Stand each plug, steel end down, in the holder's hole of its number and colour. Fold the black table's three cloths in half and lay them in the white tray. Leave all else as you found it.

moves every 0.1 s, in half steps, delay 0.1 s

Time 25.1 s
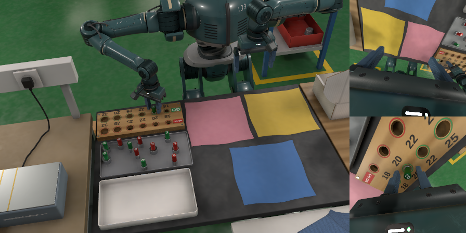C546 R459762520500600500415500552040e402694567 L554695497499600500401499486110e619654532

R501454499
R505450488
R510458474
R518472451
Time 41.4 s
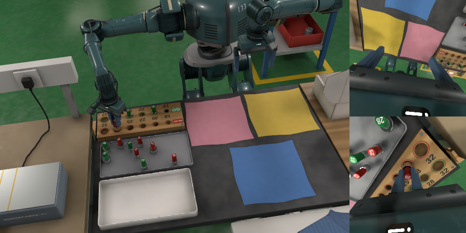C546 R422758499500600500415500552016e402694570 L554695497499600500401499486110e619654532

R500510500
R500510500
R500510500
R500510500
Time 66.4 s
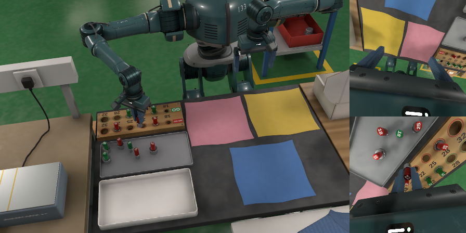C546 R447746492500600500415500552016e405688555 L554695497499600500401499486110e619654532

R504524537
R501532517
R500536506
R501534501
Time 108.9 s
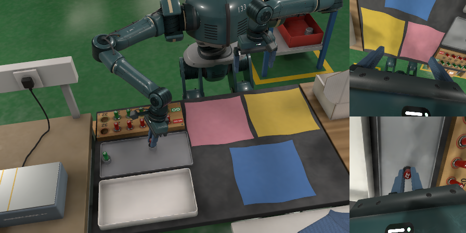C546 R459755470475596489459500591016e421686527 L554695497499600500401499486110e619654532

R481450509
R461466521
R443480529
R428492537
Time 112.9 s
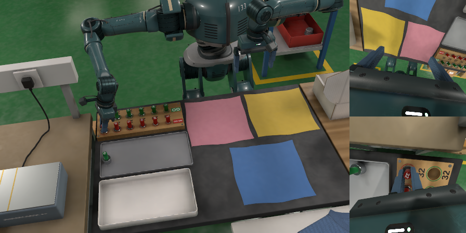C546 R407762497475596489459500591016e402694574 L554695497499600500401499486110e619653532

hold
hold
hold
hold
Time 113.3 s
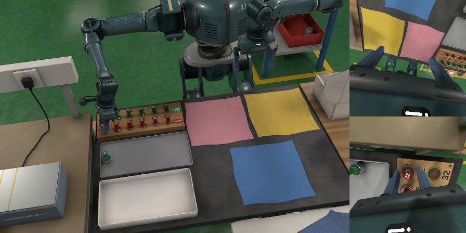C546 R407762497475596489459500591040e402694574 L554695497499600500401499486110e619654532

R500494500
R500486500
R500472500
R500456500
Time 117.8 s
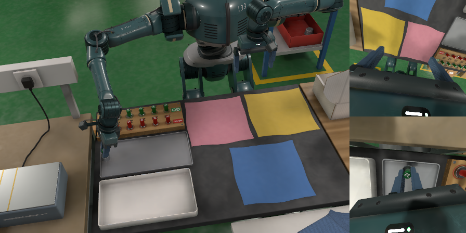C546 R414756461473596488459500591016e412688539 L554695497499600500401499486110e619654532

R499444516
R494458538
R490476564
R486490583
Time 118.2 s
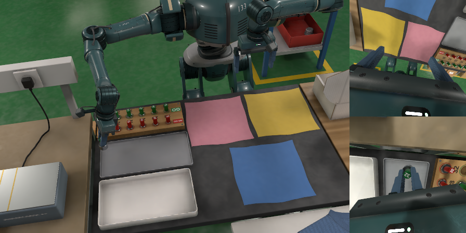C546 R413746468473596488459500591016e410686545 L554695497499600500401499486110e619654532

R483496591
R484498594
R484500597
R485500598e491538598
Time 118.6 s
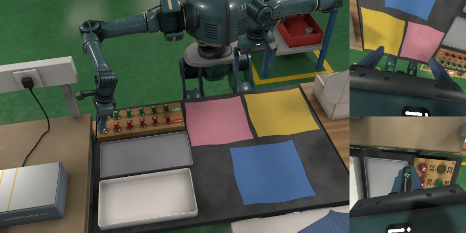C546 R410745488473596488459500591016e403691564 L554695497499600500401499486110e619654532

R485500595
R488504587
R487510578
R491520551
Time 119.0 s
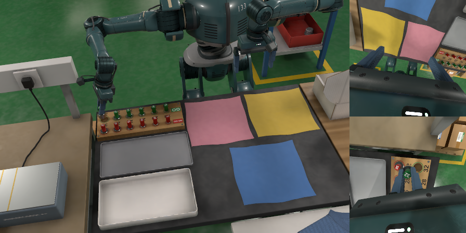C546 R407746508473596488459500591016e402699585 L554695497499600500401499486110e620653532

R495532526
R499538510e503506511
R500536503e502506504
R500528500
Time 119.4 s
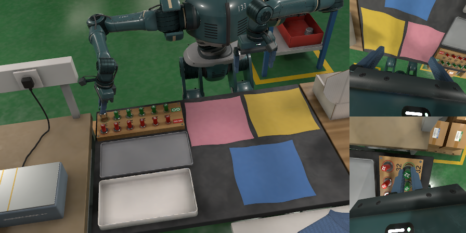C546 R406753514473596488459500591016e404701593 L554695497499600500401499486110e620653532

R500518500
R501508501
hold
hold
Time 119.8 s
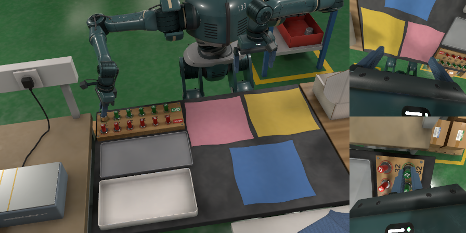C546 R406757514473596488459500591016e404701593 L554695497499600500401499486110e620653532

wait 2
R499500499
R499504499
R500506500
R500508500
R500510500
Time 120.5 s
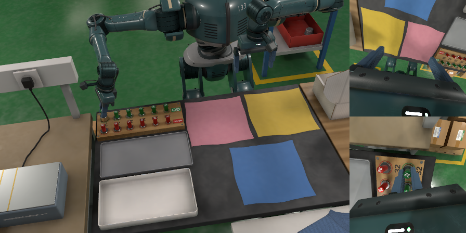C546 R406758514473596488459500591016e403701593 L554695497499600500401499486110e620653532

R500512500
R500512500
R500512500
R500510500
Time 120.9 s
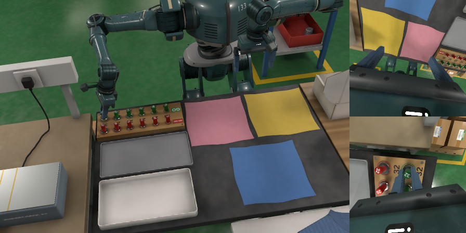C546 R406761514473596488459500591016e403700593 L554695497499600500401499486110e620653532

R500506500
R500504500
hold
hold
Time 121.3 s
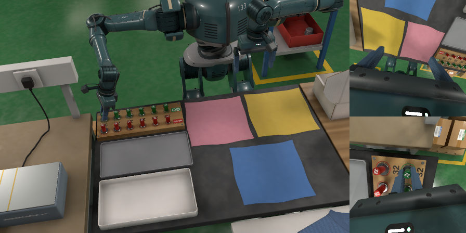C546 R406762513473596488459500591016e403700592 L554695497499600500401499486110e620653532

hold
R500500500500500500524
hold
hold
hold
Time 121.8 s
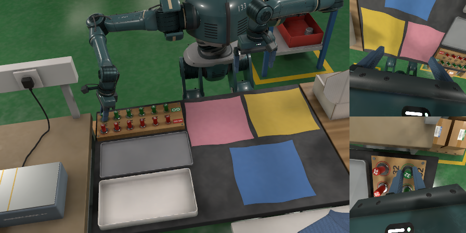C546 R406762513473596488459500591029e403700592 L554695497499600500401499486110e620653532

hold
hold
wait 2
R500496500 L500496500
R500486500e500492503 L500486500e500488500
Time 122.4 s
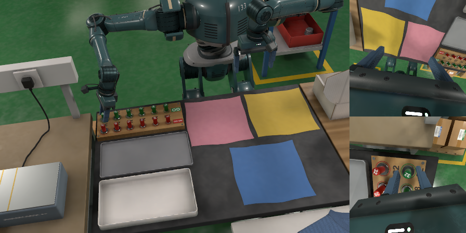C546 R406762513473596488459500591040e403700592 L554695497499600500401499486110e620653532

R501474501e500476503 L500474500e500472500
R501462501e500462503 L500460500e500460500
R500452500e500458503 L500450500e499456501
R500448500e500458503 L500448500e499456501
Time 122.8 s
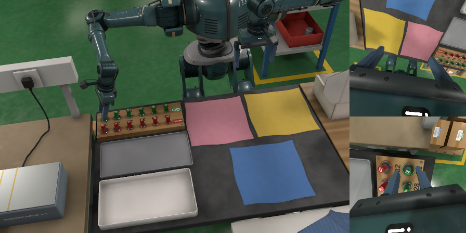C546 R406755514473596488459500591040e403695593 L554688497499600500401499486110e619648532

R500454500e500460503 L500456500e499458501
R500460500e500460500 L500462500e500460500
R499462499e500458500 L500462500e500460500
R500462500e500460500 L500462500e500460500
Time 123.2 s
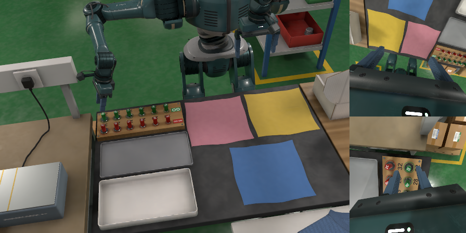C546 R406745514473596488459500591040e403686593 L554678497499600500401499486110e619638532

R500460500e501460501 L500460500e500460500
R500460500e500458500 L500458500e500460500
R500460500e500460500 L500460500e500460500
R500462500e500462500 L500462500e500462500
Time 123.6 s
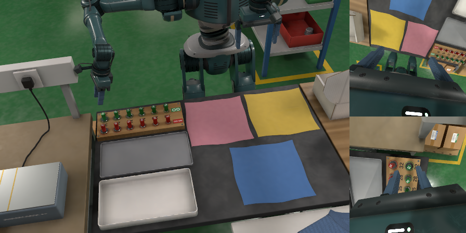C546 R406737514473596488459500591040e403677593 L554669497499600500401499486110e619630532

R500466500e500462500 L500466500e501464499
R500478500e500464500 L500478500e503470497
hold
hold
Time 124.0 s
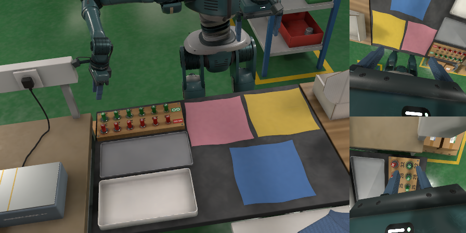C546 R406730514473596488459500591040e403669593 L554663497499600500401499486110e619622532

hold
hold
hold
R510500498500502500520 L499506501500496500460
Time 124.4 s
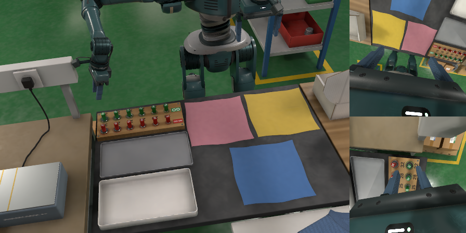C546 R406730514473596488459500591040e403669592 L554663497499600500401499486110e620622532

R521500498500504497500 L499516504500490500460
R538502500501504496500 L500528506500482500460
R554502498503506494500 L500538506500476500462
R561502496503506494500 L499546507500472500500
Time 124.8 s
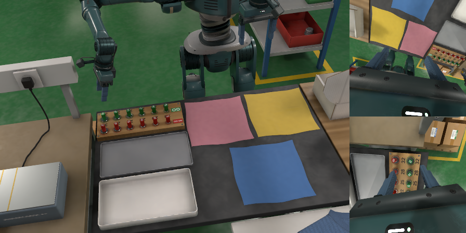C546 R412731513475596490462500592060e403668591 L554668498499600500403499476084e620622532

R564502496503506494500e496498466 L497546509500470500500
R565502498503508491500 L497548509500470500500
R564500496503508491500 L497546509500470500500
R565502498503506494500 L499548510500470500500
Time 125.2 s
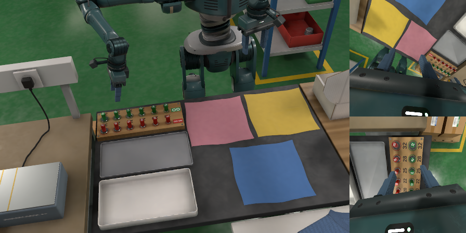C546 R426731512479598493467500594060e402667583 L553679500500600500411500455060e622625531

R564504496503506494500 L499550510500470500500e501506499
R565508495501506493500 L498552511500470500500
R562510495501506493500 L496552510500470500500
R562514498501506493500 L496556510500470500500
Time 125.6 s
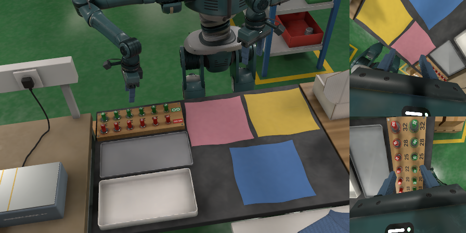C546 R440732511483598495472500596060e402663572 L553690502500600500423500436060e622627530

R564516496501506493500 L496558510500470500500
R562516495503506494500 L498560511500470500500
R562516495503506494500 L498560511500470500500
R562514495500506494500e519496441 L496558510500470500500e498512493
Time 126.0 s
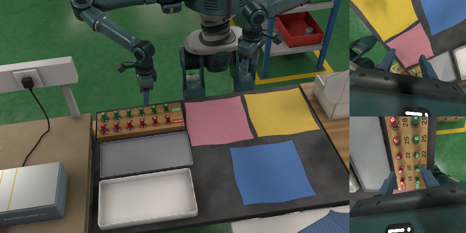C546 R454736510487599497476500597060e404659558 L552703504500600500441500419060e622631528

R561514496500506494500 L495558512500470500500
R561516496501506493500 L496558513500470500500
R563516493501506493500 L498558511500470500500
R564516496501506496500 L496558510499470501500
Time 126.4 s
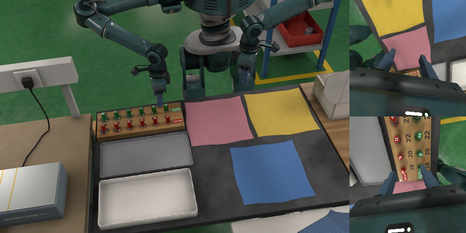C546 R468739509491600498481500598060e409658544 L551716507500600500461500408060e619635526

R562514495500506494500 L496558510499470501500
R561514496501506493500 L498558511500470500500
R561516496501506493500 L498558511500470500500
R562516495500506494500 L496558510500470500500
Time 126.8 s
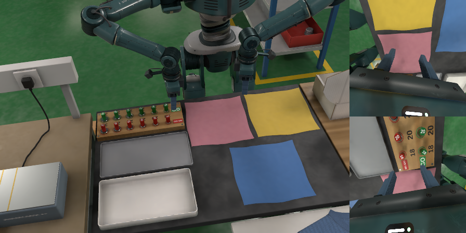C546 R481743508495600499486500599060e417659532 L550729509500600500483500401060e617641523

R562514495500504494500e545506452 L496558510500472500500e483524489
R554516495501504496500e540506460 L496556510500474500500
R545522496501504496500e536512468 L497556509500478500500
R530528498 L499552504500486500500
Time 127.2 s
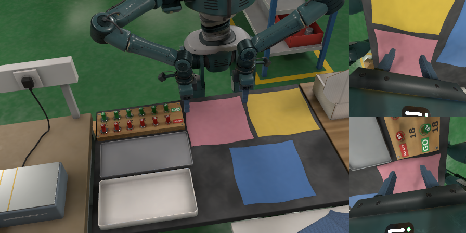C546 R494746507499600500490500599060e427661522 L549742511500600500504500400060e613647521

R514532499500502497500 L500546503500492500500
R506536500 L500542500
R501538501 L500544500
R500538500 L500544500
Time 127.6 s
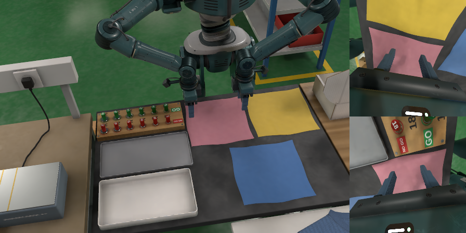C546 R497754506500600500491500600060e431665518 L549752511500600500510500400060e611654519

R500538500 L500542500
R500536500 L500540500
R500534500 L500538500
R499526501 L500530500
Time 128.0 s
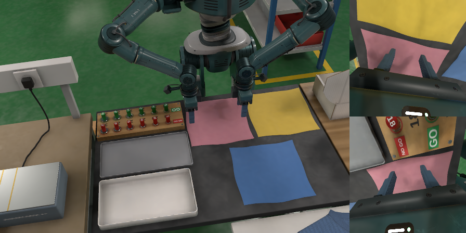C546 R497762506500600500491500600060e433670517 L549762511500600500510500400060e609661519

R500516500 L500518500
L499508501
R500502500
hold
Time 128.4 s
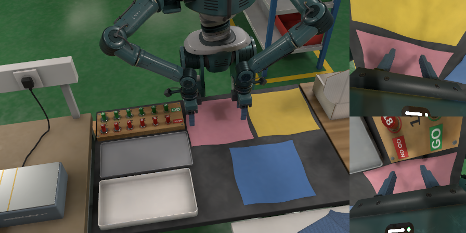C546 R497765506500600500491500600060e434672517 L549765512500600500509500400060e608664519

L501500499
hold
R500502500 L501504501
R500506500 L501506501
R501512501 L501512499
R501516501 L501516499
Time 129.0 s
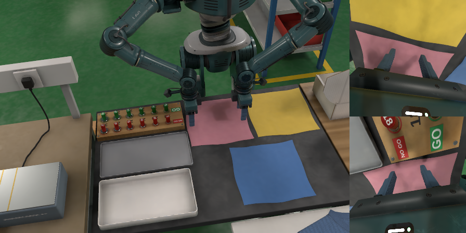C546 R497766506500600500491500600060e434672517 L550766512500600500510500400060e608665519

R500518500 L503518500e507522504
R500516500 L503516500e513528507
R500512500 L503512500
R500508500 L500510500
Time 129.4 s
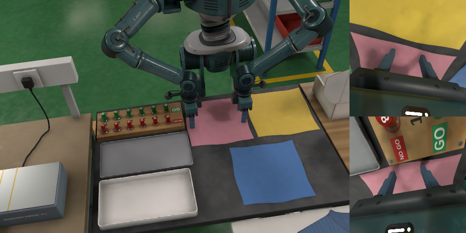C546 R497770507500600500491500600060e435674517 L550770511500600500510500400060e609669520

R500506500 L500508500
R500506500 L500506500
L500506500
R500504500
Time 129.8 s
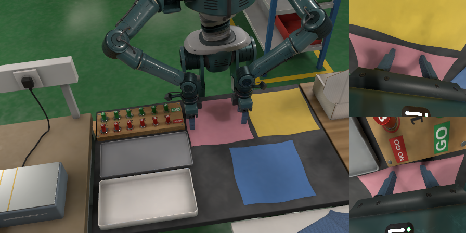C546 R497771507500600500491500600060e435675517 L550771511500600500510500400060e609670520

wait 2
R500504500500500500492 L500506500500500500493
R500504500500500500490 L500504500500500500490
hold
R500504500500500500497
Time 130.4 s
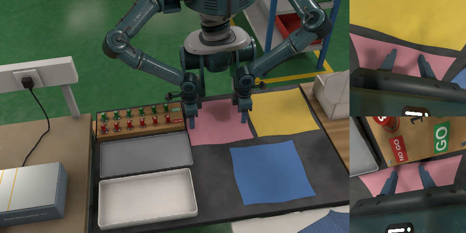C546 R497771507500600499491501600051e435675517 L550771511500600500510500400050e609670520

hold
hold
R500504500501500499495 L500504500500502500493
hold
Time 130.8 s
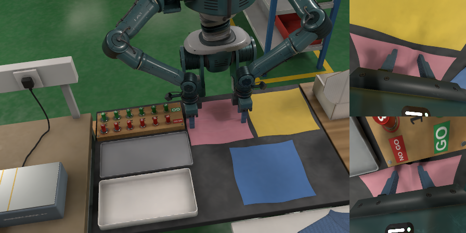C546 R497771507500600499491501600048e435675517 L550771511500600500510500400050e609670520

hold
R500504500501500501495 L500504500501500501495
hold
R499504501500500500500
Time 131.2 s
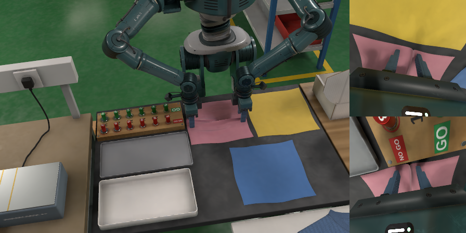C546 R497771506500600500491500600039e436675517 L550771511500600500509500400039e609670520

R499504501500500500494 L500504503500500500494
hold
hold
hold
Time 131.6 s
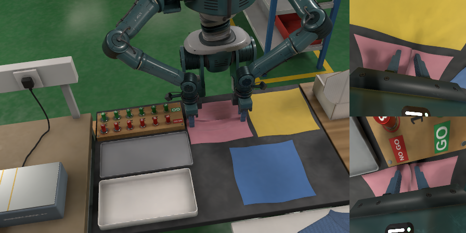C546 R497771506500600500491500600033e436675517 L550771511500600500509500400033e609670520

hold
hold
R500504500500500500495 L501504501500500500496
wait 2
L500504500
R499504501501500499494 L500504500500500500493
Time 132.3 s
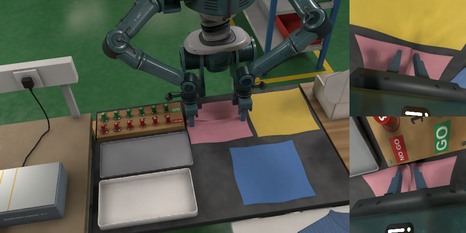C546 R497771506500600500491500600029e436675517 L550771511500600499509499400030e609670520

hold
hold
hold
R499504501500500500495 L501504501501500499496
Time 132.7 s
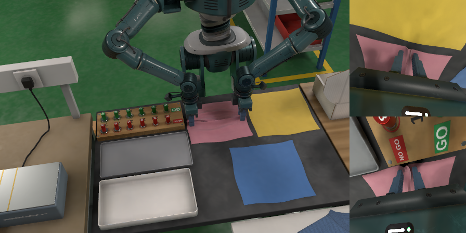C546 R497771506500600500491500600023e435675517 L550771511500600499509499400023e609670520

hold
hold
R500504500
R500504500501500501494 L500504500500500500493
hold
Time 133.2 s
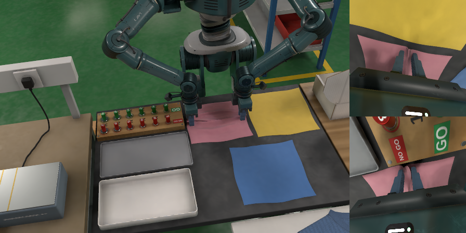C546 R497771507500600500491500600019e435675517 L550771511500600500509500400020e609670520

hold
hold
R499504501500500500496 L501504501501500501496
hold
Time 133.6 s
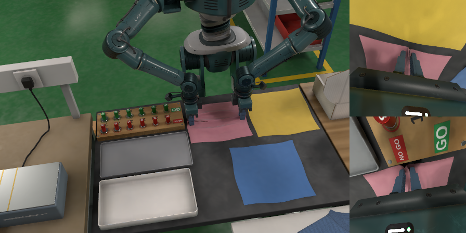C546 R497771506500600500491500600009e436675517 L550771511500600500509500400009e609670520

hold
hold
R499504501500500500497 L501504501500500500497
hold
R500504500500500500504 L500504503500500500504
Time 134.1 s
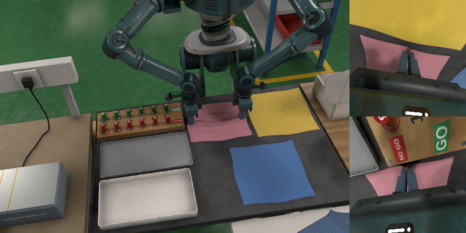C546 R497771507500600500491500600004e436675517 L550771511500600500509500400004e609670520

hold
R500504500500500500495 L500504503501500499495
R499504501
hold
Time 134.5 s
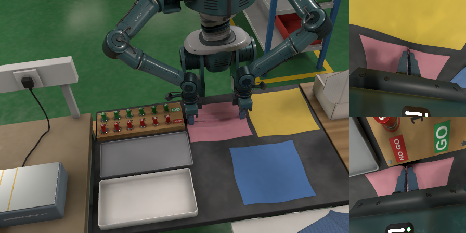C546 R497771506500600499491501600004e436675517 L550771511500600499509499400003e609670520

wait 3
R500502500 L501500501
R500498500 L501496501
R499490501e500488497 L500490500
R497482500 L500482500
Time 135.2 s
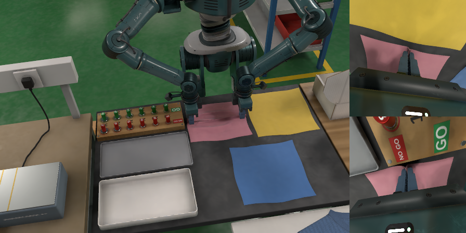C546 R497770507500600500491500600003e435675517 L550770511500600500509500400003e609670520

R499478499 L500478500
R500474500 L500474500
R500466500 L500468500
R499462499 L500462500
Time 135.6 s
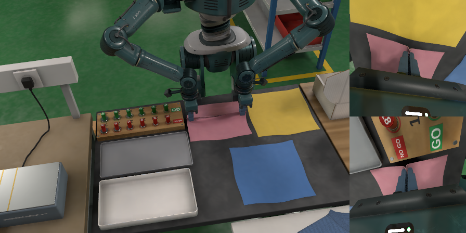C546 R497765507500600500491500600003e434672517 L550765511500600500509500400003e611667520

R500460500 L501460501
R500458500 L500458500
R500458500501500501500 L500458500
R500458500 L501458499
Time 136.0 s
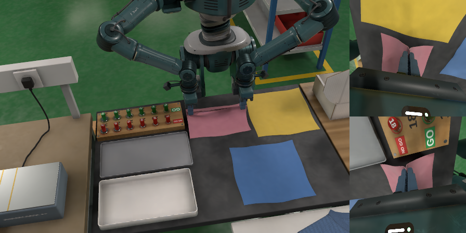C546 R497756507500600500491500600003e432667518 L550756511500600500509500400003e613661520

R499458499 L500458500
R499458499 L500458500
R499458499 L500458500
R500458500 L500458500e507468504
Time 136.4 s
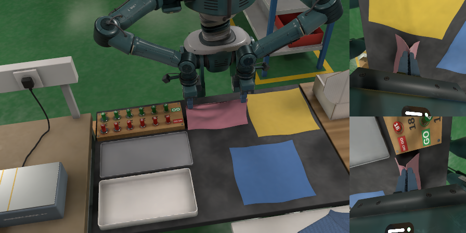C546 R497746507500600500491500600003e430663519 L550746511500600500509500400003e615655520

R500460500e494474503 L500458500e504468504
R500460500 L500458500e509472505
R500460500 L500460500e509476505
R500462500 L501464499e506478505
